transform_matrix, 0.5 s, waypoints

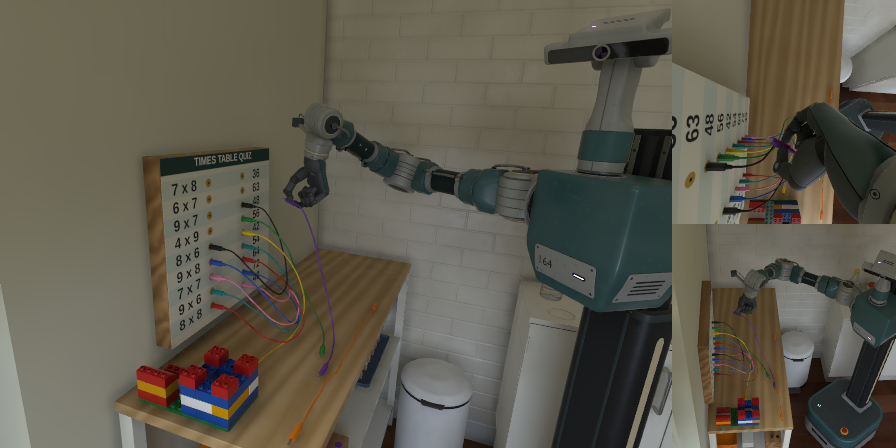R 541 -396 303, 66 10 -75, -64 -45 -62, 0, tips 18 35 106, 19 56 108, 6 44 64, -10 42 58, -22 41 52. Base. Camera 667 543 511, -24 -93 -26, -97 24 5
matrix: 0.394 -0.643 0.657 0.541 -0.890 -0.446 0.097 -0.396 0.230 -0.623 -0.748 0.303; gripper: 0.000; thumb: 0.018 0.035 0.106; index: 0.019 0.056 0.108; middle: 0.006 0.044 0.064; ring: -0.010 0.042 0.058; little: -0.022 0.041 0.052
base: 0.000 0.000 0.000

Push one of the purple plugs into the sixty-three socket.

matrix: 0.551 -0.412 0.726 0.617 -0.773 -0.581 0.257 -0.391 0.316 -0.702 -0.638 0.324; thumb: 0.019 0.042 0.103; index: 0.020 0.049 0.104; middle: 0.006 0.045 0.063; ring: -0.010 0.043 0.056; little: -0.022 0.042 0.051
